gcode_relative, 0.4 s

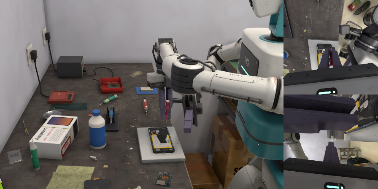R 311 -11 86, 15 99 -5, -16 -3 -99, 0. L 382 -128 73, -4 12 -99, -94 -34 0, 11. Base. Camera 432 973 646, 3 -91 -41, -100 -4 1

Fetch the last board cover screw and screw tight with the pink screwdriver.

T1 G91 G1 X0.0 Y0.0 Z0.0 A0.0 B0.0 C0.0 S0.5
T2 G91 G1 X1.0 Y1.4 Z3.1 A0.0 B0.0 C36.8 S0.0
